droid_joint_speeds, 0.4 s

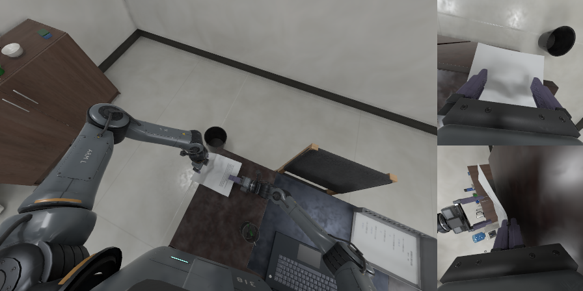R joints 18 33 -66 75 -24 20 -76, 361 -25 789, 16 89 -42, -7 -42 -91, 6. L joints 73 27 -122 92 -50 -17 54, 393 162 818, 0 0 -100, 98 -17 0, 94. Torso joints 549. Base. Head 15 69. Camera 214 14 1656, 35 9 -93, 26 -97 0

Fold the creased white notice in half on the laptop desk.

[0.05, -0.15, -0.03, -0.04, 0.02, -0.17, 0.01, 1.00, -0.02, -0.03, 0.01, -0.02, 0.00, -0.01, 0.01, 0.00, 0.000, 0.000, 0.000, 0.000, 0.00, 0.00]
